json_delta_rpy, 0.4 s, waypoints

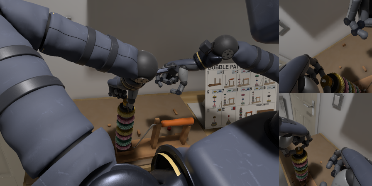R 443 -40 286, -22 39 -89, 87 50 0, 18, tips 17 23 107, 17 70 108, 6 43 74, -10 41 65, -21 39 60. L 442 93 250, 0 1 -100, -100 -7 0, 10, tips 18 -29 107, 18 -64 108, 6 -43 65, -10 -41 58, -21 -40 53. Base. Camera -45 266 670, 74 -33 -58, -33 -94 11

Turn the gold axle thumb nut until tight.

{"right": {"position": {"x": 0.2, "y": -0.1, "z": -0.4}, "middle": {"middle_x": 0.0, "middle_y": 0.0, "middle_z": 0.1}, "ring": {"ring_x": 0.0, "ring_y": 0.0, "ring_z": -0.1}, "little": {"little_x": 0.3, "little_y": 0.0, "little_z": 0.0}}, "left": {"position": {"x": 1.2, "y": -1.2, "z": -1.2}, "rotation": {"roll": -0.3, "pitch": 0.3, "yaw": -42.6}, "grip": 0.00, "thumb": {"thumb_x": 0.7, "thumb_y": -11.1, "thumb_z": -4.8}, "index": {"index_x": 2.2, "index_y": 12.3, "index_z": -5.7}, "middle": {"middle_x": 0.0, "middle_y": -1.0, "middle_z": -2.4}, "ring": {"ring_x": -0.5, "ring_y": -0.8, "ring_z": -1.3}, "little": {"little_x": 0.1, "little_y": -0.8, "little_z": -1.4}}, "base": {"forward": 0.1, "left": 0.0, "turn_left": 0.0}}
